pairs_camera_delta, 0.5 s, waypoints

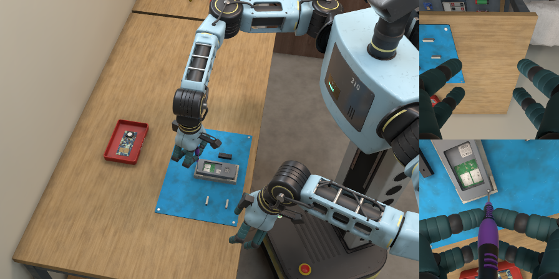R -51 48 1302, 0 62 79, -51 68 -53, 3, tips 18 -10 107, 19 9 107, -19 5 109, -19 -5 109. L 77 200 1060, -34 53 78, -19 77 -61, 58, tips 19 37 131, 19 -36 131, -19 -37 131, -19 36 131. Base. Camera 1135, 0 -62 -79

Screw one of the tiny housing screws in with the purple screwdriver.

R: position x=+1 y=+5 z=+5 rotation rx=+0.1 ry=-0.3 rz=-0.4 grip=-3 thumb thumb_x=+0 thumb_y=+10 thumb_z=-8 index index_x=+1 index_y=-15 index_z=-14 middle middle_x=+0 middle_y=-17 middle_z=-17 ring ring_x=+0 ring_y=+17 ring_z=-17 | L: position x=+0 y=+0 z=+0 grip=+1 thumb thumb_x=+0 thumb_y=+0 thumb_z=+0 index index_x=+0 index_y=+0 index_z=+0 middle middle_x=+0 middle_y=+0 middle_z=+0 ring ring_x=+0 ring_y=+0 ring_z=+0
